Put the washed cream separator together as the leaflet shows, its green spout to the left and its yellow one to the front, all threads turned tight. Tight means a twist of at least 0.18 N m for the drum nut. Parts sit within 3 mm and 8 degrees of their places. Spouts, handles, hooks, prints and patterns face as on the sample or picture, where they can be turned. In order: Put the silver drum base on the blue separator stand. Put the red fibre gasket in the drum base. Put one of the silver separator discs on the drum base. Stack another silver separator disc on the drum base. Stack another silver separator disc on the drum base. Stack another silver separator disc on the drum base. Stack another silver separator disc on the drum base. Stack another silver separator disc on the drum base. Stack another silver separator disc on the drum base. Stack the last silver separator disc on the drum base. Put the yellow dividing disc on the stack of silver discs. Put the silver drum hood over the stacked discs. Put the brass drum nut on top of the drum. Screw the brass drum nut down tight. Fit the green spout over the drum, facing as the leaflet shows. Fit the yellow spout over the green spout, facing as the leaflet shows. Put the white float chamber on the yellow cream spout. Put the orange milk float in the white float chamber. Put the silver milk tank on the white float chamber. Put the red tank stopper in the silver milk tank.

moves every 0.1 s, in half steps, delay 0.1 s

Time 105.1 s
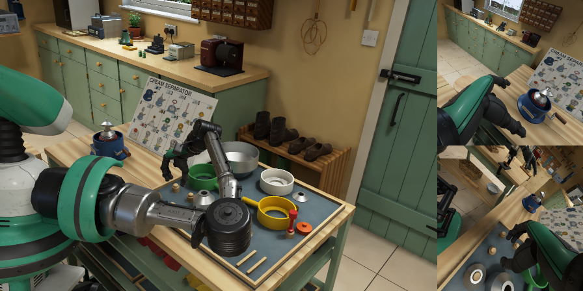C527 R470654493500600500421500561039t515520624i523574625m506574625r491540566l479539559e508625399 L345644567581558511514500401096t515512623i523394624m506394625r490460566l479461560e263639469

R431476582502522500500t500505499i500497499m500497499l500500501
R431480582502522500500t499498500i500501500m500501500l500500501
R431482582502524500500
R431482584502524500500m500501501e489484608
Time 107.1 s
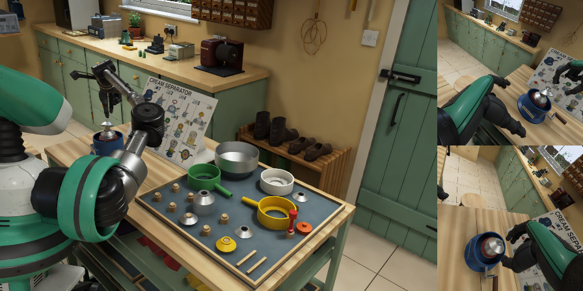C527 R396638582499600499488501599036t515522624i523572625m506572626r490540566l478539560e451608491 L345644567581558511514500401096t515512623i523394624m506394625r490460566l479461560e263639469

R493548518
R504538506
R504526502
R502520500
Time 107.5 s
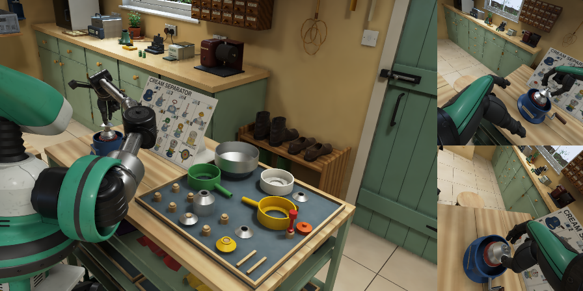C527 R394648586500600500491500600036t515522624i523572625m506572626r490540566l478539560e445612492 L345644567581558511514500401096t515512623i523394624m506394625r490460566l479461560e263639469

R502514500
R502512500
R500508498
hold
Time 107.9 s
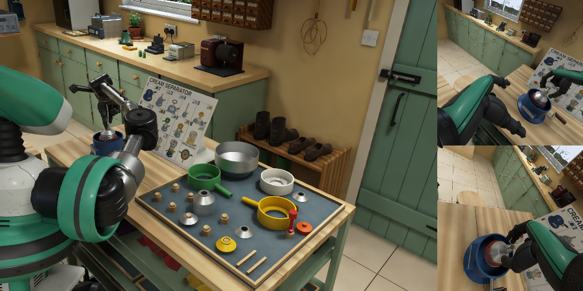C527 R394651586500600500491500600036t515522624i523572625m506572626r490540566l478539560e446614493 L345644567581558511514500401096t515512623i523394624m506394625r490460566l479461560e263639469

hold
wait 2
R502474500
R504450496t500497501i500503500m500503500
R517434479500496500500t500491501i500509500m500508500
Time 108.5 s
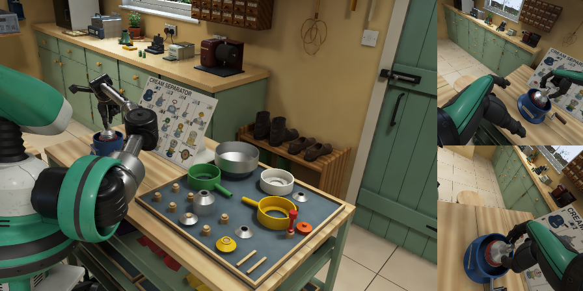C527 R394648586500600501491499600036t515522624i523572625m506572626r490540566l478539560e446612492 L345645567581558511514500401096t515512623i523394624m506394625r490460566l479461560e263639469

R535434459500492500500t500487500i500512500m500512500
R554458438498488500500e595478471
R564488422498484500500i500505500
R569510418498482500500
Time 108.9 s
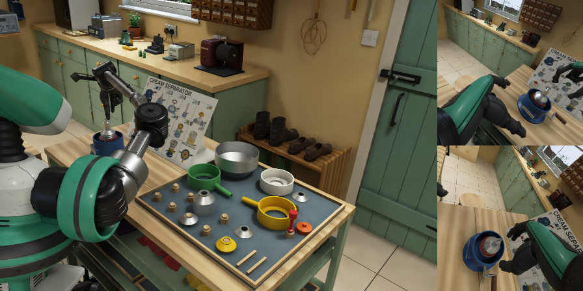C527 R401637578500600501486499599058t515510624i523583625m506583626r490540566l478539560e457608489 L345644567581558511514500401096t515512623i523394624m506394625r490460566l479461560e263639469

R569522418498482500500
R567528420498480500500
R567530420498478500500
R567532418496478500500e584526431
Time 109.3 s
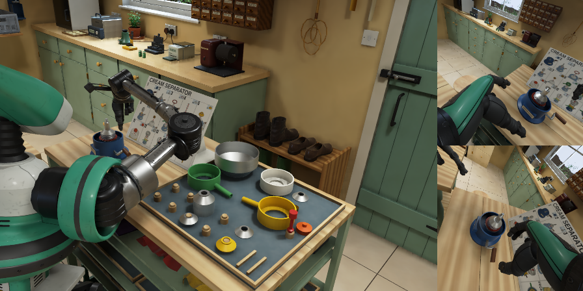C527 R415641561501600501473499596062t515508624i524585625m506585626r490540566l478539560e481612478 L345644567581558511514500401096t515512623i523394624m506394625r490460566l479461560e263639469

R567534418496476500500e576524424
R565532420498476500500e568526420
R565530420498476502500e563524412
R567532420496476502500
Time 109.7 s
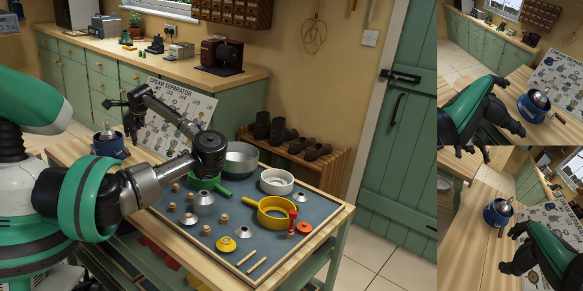C527 R431648541501600501455499589062t515508624i524585625m506585626r490540566l478539560e501619457 L345644567581558511514500401096t515512623i523394624m506394625r490460566l479461560e263639469

R567530420498476500500
R565532420498474500500
R564532422498474500500
R566530422498476500500
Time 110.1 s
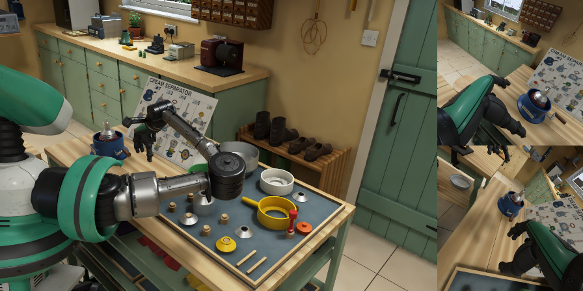C527 R445655524500600501440500580062t515508624i524585625m506585626r490540566l478539560e509623436 L345644567581558511514500401096t515512623i523394624m506394625r490460566l479461560e263639469

R567532420498478500500
R565532420498478502500
R564530422498478502500
R566530422498478500500
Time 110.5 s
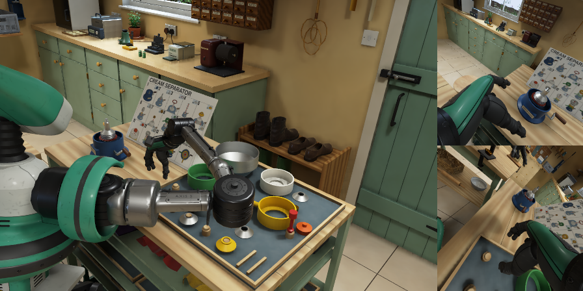C527 R459662507500600501427500569062t515508624i524585625m506585626r490540566l478539560e511625414 L345644567581558511514500401096t515512623i523394624m506394625r490460566l479461560e263639469

R566532422498480500500
R566532422498482500500e479502413
R564530422498484500500e474506419
R560526430498486500500e474504429
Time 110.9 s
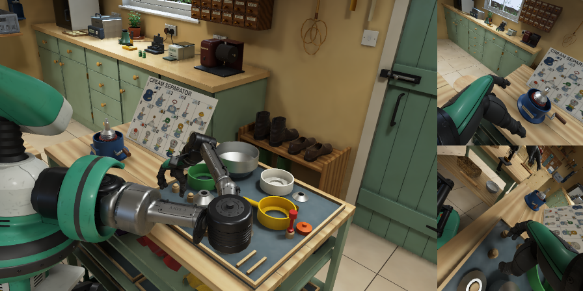C527 R471667492500600500419500559062t515508624i524585625m506585626r490540566l478539560e508624399 L345644567581558511514500401096t515512623i523394624m506394625r490460566l479461560e263639469

R554522438498488500500e476500443
R539520453498492500500e483502463
R525512471
R512506486500498500500
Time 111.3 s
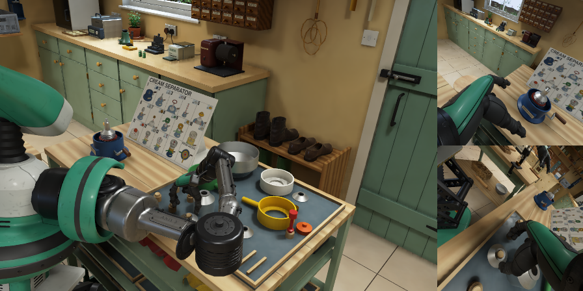C527 R483673478500600500415500552062t515508624i524585625m506585626r490540566l478539560e502625385 L345644567581558511514500401096t515512623i523394624m506394625r490460566l479461560e263639469

R504504494
hold
hold
hold
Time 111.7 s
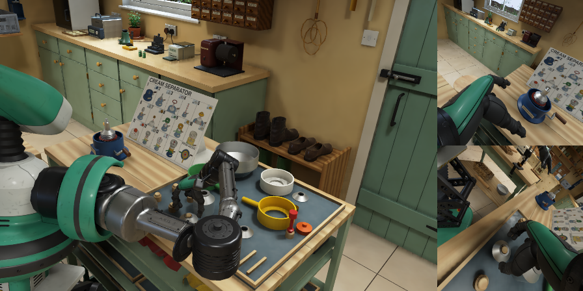C527 R484673477500600500414500551062t515508624i524585625m506585626r490540566l478539560e502625385 L345645567581558511514500401096t515512623i523394624m506394625r490460566l479461560e263639469

hold
hold
R500518502500500502500
R502538502500500504500
R502538500
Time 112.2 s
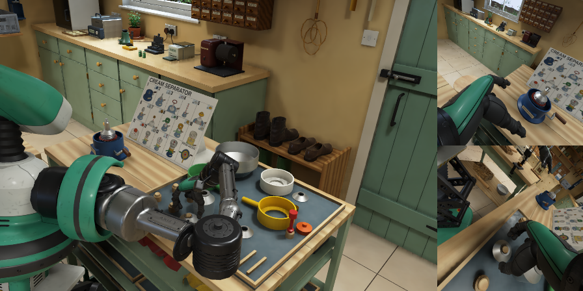C527 R484676477499600500414499551062t515508624i524585625m506585626r490540566l478539560e502625385 L345644567581558511514500401096t515512623i523394624m506394625r490460566l479461560e263639469

R500528498502500502500
R500514500
R500504500
hold
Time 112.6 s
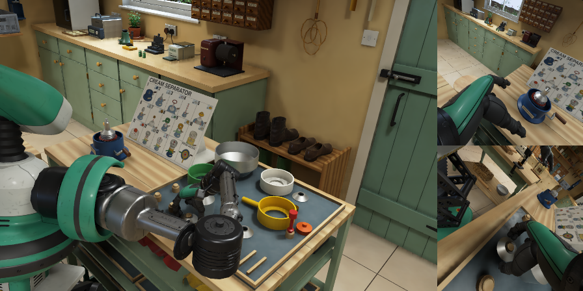C527 R484681477498600501414498551062t515508624i524585625m506585626r490540566l478539560e502625385 L345644567581558511514500401096t515512623i523394624m506394625r490460566l479461560e263639469

Rt500505500i500497500m500497500
Rt500507500i500495500m500495500
Rm500495500
Rt500505500i500495500m500495500
Rt500502500i500499500m500499499
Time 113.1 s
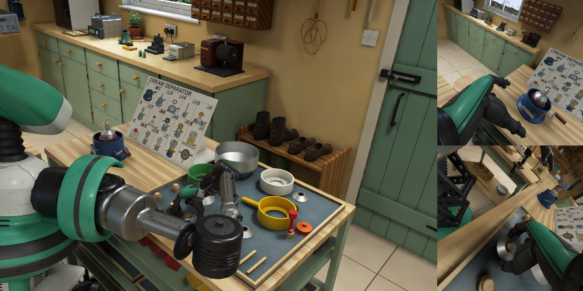C527 R484681477498600501414498551054t515513624i524581625m506581626r490540566l478539560e502625385 L345644567581558511514500401096t515512623i523394624m506394625r490460566l479461560e263639469

Rt501504500i500499500m500498499r500500498l501500498
Rm500499499r500500497l501500497
Rt501505500i500498500m500498500
Rt500505500r500500497l500500498
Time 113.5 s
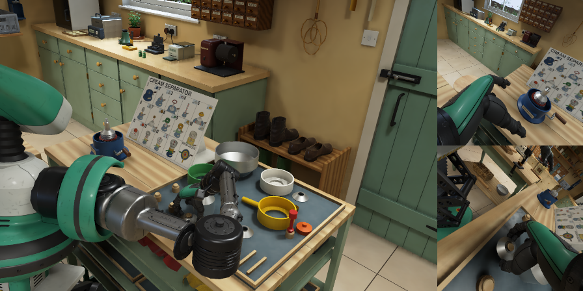C527 R484681477498600501414498551053t515513624i524581626m506581625r490540564l479539558e502625385 L345644567581558511514500401096t515512623i523394624m506394625r490460566l479461560e263639469

hold
hold
R500480500r500501498l500501499
R498458502500502500500
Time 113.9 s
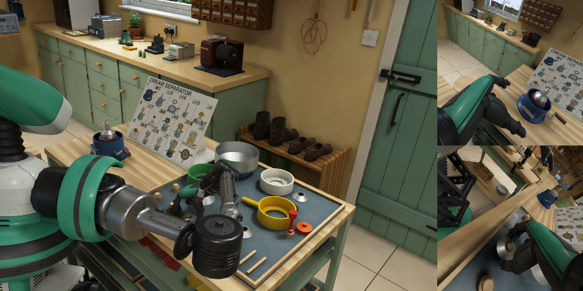C527 R484681477498600501414498551053t515513625i524581626m506581625r490540562l478539556e502625385 L345644567581558511514500401096t515512623i523394624m506394625r490460566l479461560e263639469

R486438516500504500500
R471428533498508500500
R456430553498510498500
R444442566500512498500
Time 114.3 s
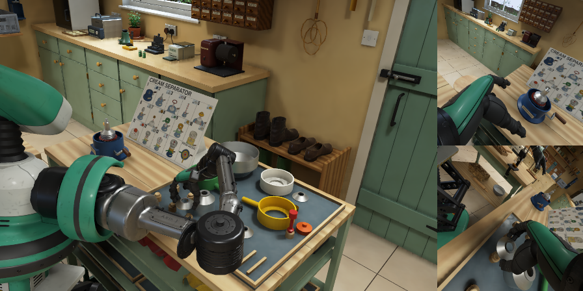C527 R480667482498600500417498555053t515513625i524581626m506581625r490541561l478540555e503625388 L345644567581558511514500401096t515512623i523394624m506394625r490460566l479461560e263639469

R438454574500514500500
R436464576500516500500
R434470578500516500500
R432474580500518500500
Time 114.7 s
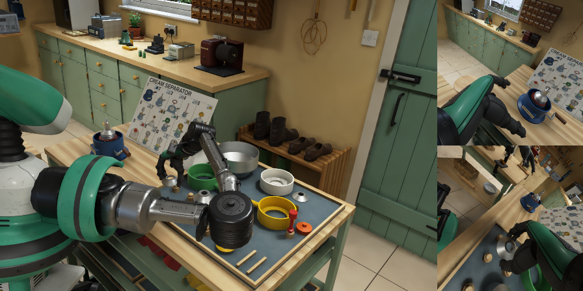C527 R466658499499600500423499564053t515513625i524581626m506581625r490541561l478540555e509624404 L345644567581558511514500401096t515512623i523394624m506394625r490460566l479461560e263639469

R431476582500518500500
R431476582502520500500
R431476582502520500500
R432476580502520498500e481488605
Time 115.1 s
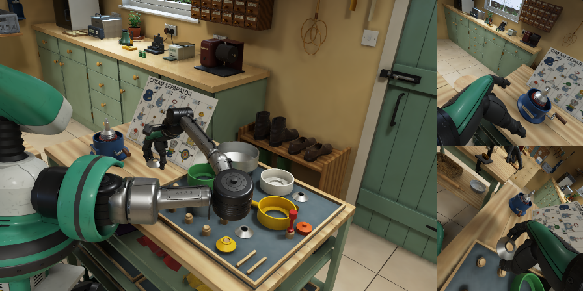C527 R452652516499600500432499574053t515513625i524581626m506581625r490541561l478540555e511624427 L345644567581558511514500401096t515512623i523394624m506394625r490460566l479461560e263639469

R433476582502520498500e471482605
R433476582502522500500e463482601
R433476582500522500500e455478597
R433476582500520498500e447474592
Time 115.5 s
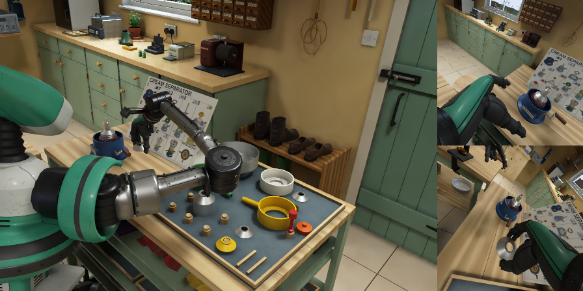C527 R435646536499600499446500584053t515513625i524581626m506581625r490541561l478540555e502620455 L345644567581558511514500401096t515512623i523394624m506394625r490460566l479461560e263639469

R431476582502520498500
R431478582502520498500
R433476582502520498500
R435476582502518498500
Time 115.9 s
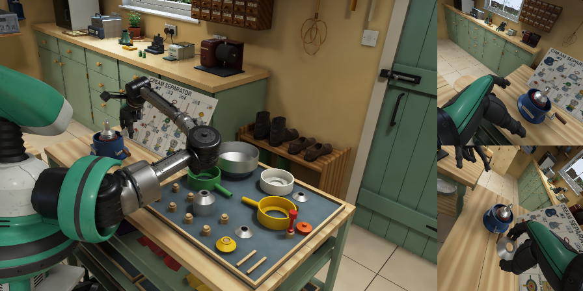C527 R420641554500600499458501591053t515513625i524581626m506581625r490541561l478540555e488614474 L345644567581558511514500401096t515512623i523394624m506394625r490460566l479461560e263639469

R433476582502516500500
R433480584502516500500e402472557
R433486586502516498500
R435492584502514498500
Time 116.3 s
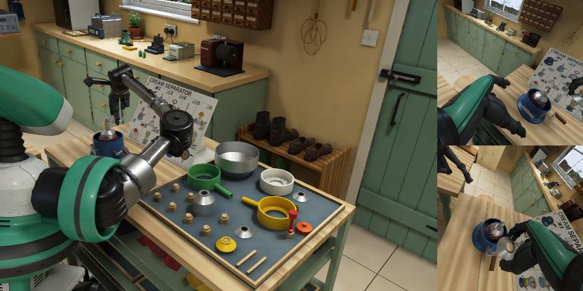C527 R405636572499600499469501595053t515513625i524581626m506581625r490541561l478540555e466609486 L345644567581558511514500401096t515512623i523394624m506394625r490460566l479461560e263639469

R442512574502512498500
R452526563502510498500
R473532541502508498500
R489530520
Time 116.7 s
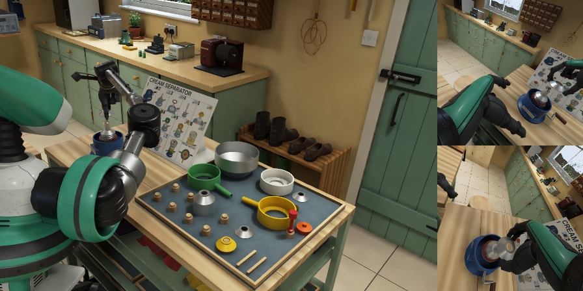C527 R394641584500600499476501597053t515513625i524581626m506581625r490541561l478540555e446610492 L345645567581558511514500401096t515512623i523394624m506394625r490460566l479461560e263639469

R502518506502502500500
hold
hold
hold
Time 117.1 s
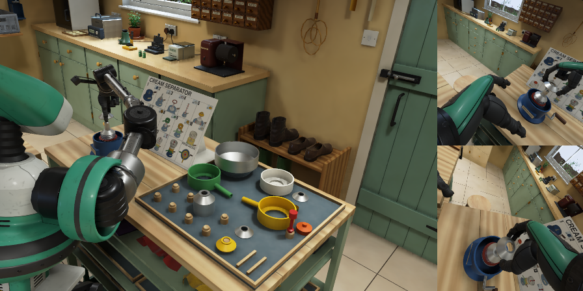C527 R394643585500600499477501597053t515513625i524581626m506581625r490541561l478540555e446611492 L345644567581558511514500401096t515512623i523394624m506394625r490460566l479461560e263639469

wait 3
R500500500
R500504500t499506500i499496500m500497500
R502518498502500502500t500508499i499495499m500496499r500501498l501501498
R502532498502500504500t500509499
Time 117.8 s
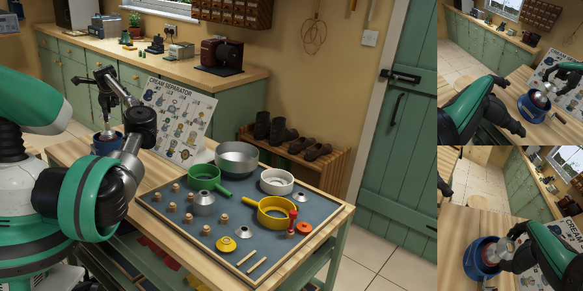C527 R394643585500600499477501597052t515514625i524581626m506581625r490541561l478540555e446612492 L345644567581558511514500401096t515512623i523394624m506394625r490460566l479461560e263639469

R504534498502500504500t501510499m500495500r500501497l501501498
R502530500m500496500l500501498
R500522500r500501498
R498518500
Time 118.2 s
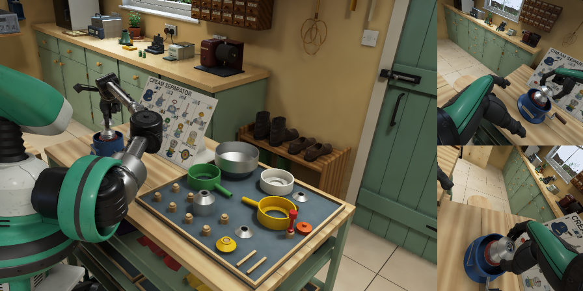C527 R395651585498600501477499597052t514514624i523580625m506580626r490542557l478542552e450616493 L345644567581558511514500401096t515512623i523394624m506394625r490460566l479461560e263639469

R500526498e506504500
R502534498
R500530500
R500522500t501507499i500496500m500497499l500500499
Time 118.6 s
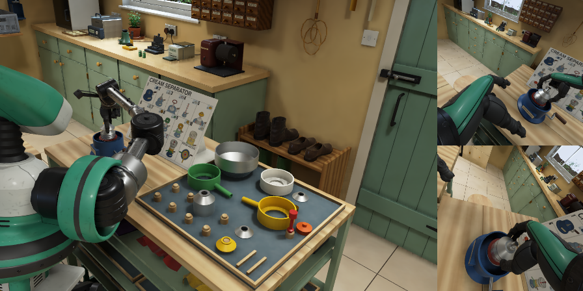C527 R395656585498600501477499597052t514514624i523581625m506580626r490543557l478542552e451617492 L345644567581558511514500401096t515512623i523394624m506394625r490460566l479461560e263639469

R500510500t500502500i500499500m500499500l500500499
Rt500499500i500501500m500501500l500500501
Rt500499500i500501500m500501500l500500501
Rt500498500i500502500m500502500
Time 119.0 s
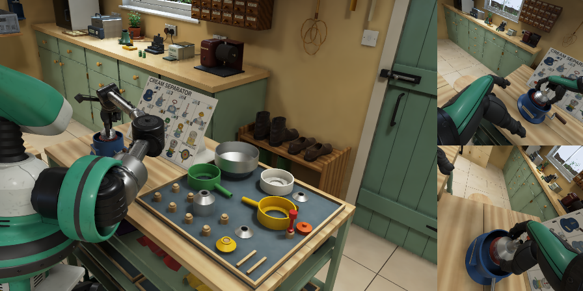C527 R395659585498600501477499597054t514513624i524582625m506581626r490543557l478542552e451619493 L345644567581558511514500401096t515512623i523394624m506394625r490460566l479461560e263639469

Rt500498500i500503500m500503500
R500500498t500494500i500506500m500506500r500499501l501499501
Ri500504500r500498504l500500502
Rr500499503l501498504
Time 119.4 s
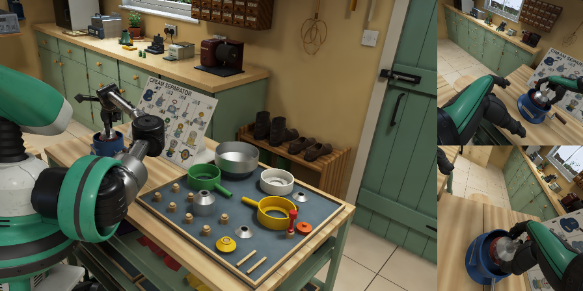C527 R395659585498600501477499597063t514509624i524586625m506586626r490542557l478541552e451619493 L345644567581558511514500401096t515512623i523394624m506394625r490460566l479461560e263639469

Rr500499502l500499503
Rt501500500r500498504l501498504
hold
Rr500499503l501499503
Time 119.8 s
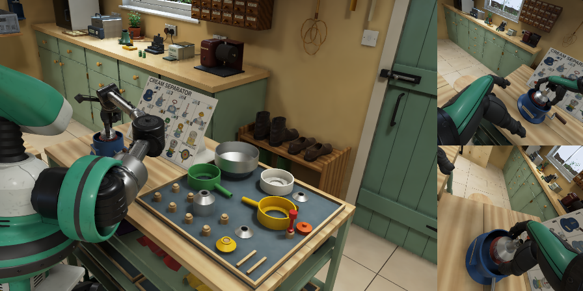C527 R395659585498600501477499597066t515506624i524587625m506587626r490540561l478540556e451619493 L345644567581558511514500401096t515512623i523394624m506394625r490460566l479461560e263639469

Rr500500502
hold
R500496500r500501501
R500476500r500501501
R500452500r500501501
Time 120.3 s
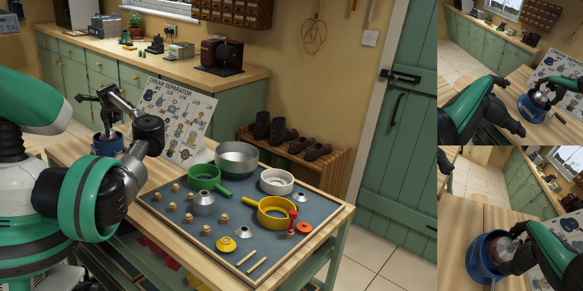C527 R395657585498600501477499597066t515506624i524587625m506587626r490540565l479539559e451618493 L345644567581558511514500401096t515512623i523394624m506394625r490460566l479461560e263639469

R500432500
R500426500
R500440498
R500462500
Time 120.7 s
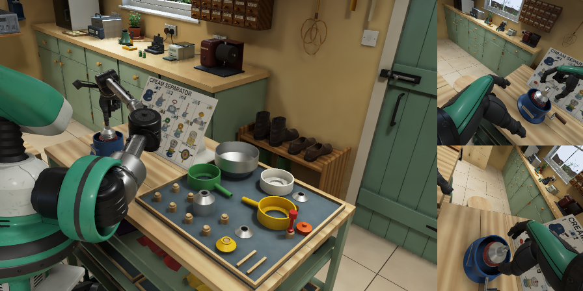C527 R395643585498600501477499597066t515506624i524587625m506588626r490540566l479539559e448612492 L345644567581558511514500401096t515512623i523394624m506394625r490460566l479461560e263639469

R500480500
hold
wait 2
Rt500499500i500501500m500499499
Rt500495500i498506501m499488496
